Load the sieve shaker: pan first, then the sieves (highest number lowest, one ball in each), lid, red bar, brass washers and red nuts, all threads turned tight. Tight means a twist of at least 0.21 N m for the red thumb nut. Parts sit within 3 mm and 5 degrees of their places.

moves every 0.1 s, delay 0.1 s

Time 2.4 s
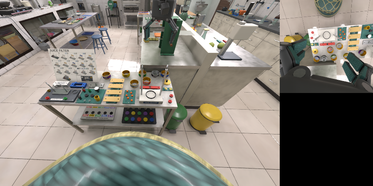C550 R523541378499600500409499541112e580459274 E523549

hold
R500498500
R500493500e500494500
R499487500e500486500
R499481500e500480500
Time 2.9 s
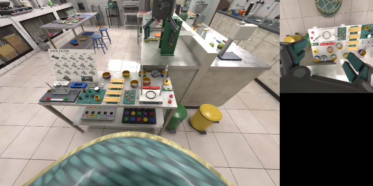C550 R523541378499600500409499541112e580460274 E523549

R499477499e500478499
R500474500e500478498
R500475500e500478499
R500477500e500479500
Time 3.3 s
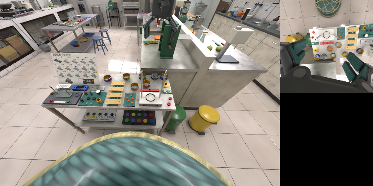C550 R523540378499600501409499541112e580460274 E523549

R500478500e500479500
R500479500e500479500
R500479500e500479500
R500481500e500479500
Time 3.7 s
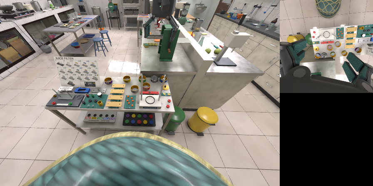C550 R523539378499600500409499541112e580460274 E523549

R500480500e500479500
R500480500e500479500
R499479500e500479500
R499479500e500479500
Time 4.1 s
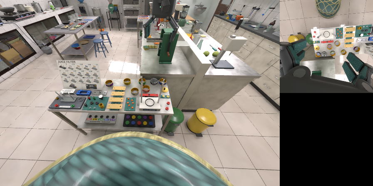C550 R523540378499600500409499541112e580460274 E523549

R500479500e500479500
R500481500e500479500
R500485499e501480501
R500492499e501487501
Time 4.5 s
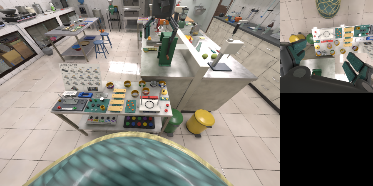C550 R523540378499600500409499541112e580460274 E523549

hold
hold
hold
R499498500
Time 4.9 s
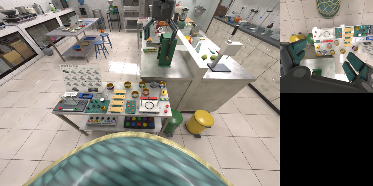C550 R523542378499600500409499541112e580459274 E523549

hold
B500500502
B499500509
B498500520
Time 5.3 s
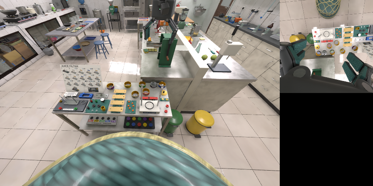C550 R523541378499600500409499541112e580459274 E523549

R498500500 B497500531
B496500541
B495500550
R499500500 B494500558
